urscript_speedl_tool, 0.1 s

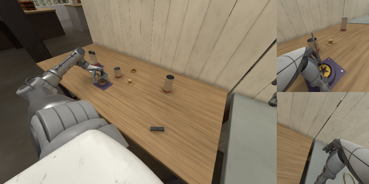R 407 212 218, 0 100 0, 80 0 60, 104, tips 9 -10 133, 25 112 135, 7 113 135, -11 113 131. L -290 516 645, 23 90 -36, -83 -2 -56, 30, tips 14 -19 123, 17 -83 125, 7 -46 76, -11 -45 67. Base. Camera 544, 0 70 71, 100 0 0

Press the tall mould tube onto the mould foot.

speedl(in_tool([0.000, 0.000, 0.000, 0.00, 0.00, 0.00]), a=5) # right
rq_move(0) # right
set_thumb([0.000, 0.000, 0.000]) # right
set_index([0.000, 0.000, 0.000]) # right
set_middle([0.000, 0.000, 0.000]) # right
set_ring([0.000, 0.000, 0.000]) # right
speedl(in_tool([0.039, 0.002, -0.083, 0.00, 0.00, 0.00]), a=5) # left
rq_move(176) # left
set_thumb([0.004, 0.010, -0.002]) # left
set_index([0.000, 0.000, 0.000]) # left
set_middle([0.000, 0.000, 0.000]) # left
set_ring([0.000, 0.000, 0.000]) # left
set_base([0.000, 0.000, 0.00])
